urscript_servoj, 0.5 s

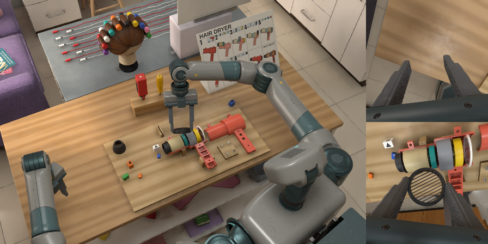R joints 90 19 -82 79 -72 97 -86, 610 -28 173, -29 18 -94, -51 -86 0, 68. L joints 96 63 -86 84 -89 99 -140, 618 526 181, 0 0 -100, 35 -94 0, 63. Torso joints 652. Base. Camera -149 546 1502, 47 -36 -80, -61 -80 0
servoj([1.5703, 0.3318, -1.4249, 1.3841, -1.2501, 1.6956, -1.5056]) # right
rq_move(120) # right
servoj([1.6687, 1.1074, -1.5096, 1.4574, -1.5476, 1.7231, -2.4353]) # left
rq_move(130) # left
set_torso([0.652])
set_base([0.000, 0.000, 0.0000])

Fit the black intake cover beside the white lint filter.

servoj([1.4787, 0.5279, -1.3420, 1.4763, -1.1126, 1.5614, -1.2416]) # right
rq_move(132) # right
